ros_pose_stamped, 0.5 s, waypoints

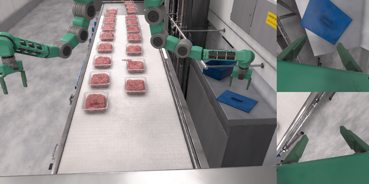R 601 -405 1302, 18 9 -98, 94 -32 14, 104. L 7 813 1116, -22 4 -98, 21 98 0, 98. Base. Camera 1580 470 2000, -82 -18 -54, -21 98 0
right_pose: {position: {x: 0.6006, y: -0.4051, z: 1.3025}, orientation: {x: 0.807, y: 0.581, z: 0.101, w: 0.016}}
right_gripper: {position: 0.1040}
left_pose: {position: {x: 0.0071, y: 0.8133, z: 1.1164}, orientation: {x: -0.105, y: -0.988, z: -0.009, w: 0.110}}
left_gripper: {position: 0.0981}
base: {forward: 0.0000, left: 0.0000, turn_left: 0.000}

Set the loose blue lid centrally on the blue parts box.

right_pose: {position: {x: 0.6007, y: -0.4052, z: 1.3026}, orientation: {x: 0.807, y: 0.581, z: 0.101, w: 0.015}}
left_pose: {position: {x: -0.0583, y: 0.8340, z: 1.0036}, orientation: {x: -0.238, y: -0.918, z: -0.079, w: 0.306}}
base: {forward: -0.0002, left: -0.0001, turn_left: 0.000}
